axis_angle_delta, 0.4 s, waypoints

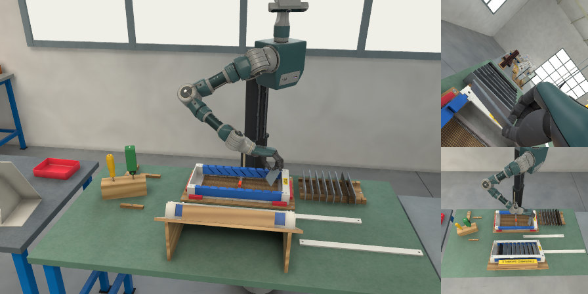R 307 -254 115, 41 24 -88, 55 71 44, 0, tips 17 31 126, 20 44 118, 5 41 112, -12 68 121, -28 70 109. Base. Camera 1317 -1349 926, -71 55 -43, 61 79 0

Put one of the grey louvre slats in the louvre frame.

position: -3.2 -3.5 -0.4; rotation: 0.53 -0.84 0.11 6.3; thumb: -0.1 1.5 -0.4; index: 0.0 -0.4 -0.2; middle: 0.1 -0.6 -0.5; ring: 0.0 0.0 0.0; little: 0.0 0.0 0.0
base: 0.0 0.0 0.0
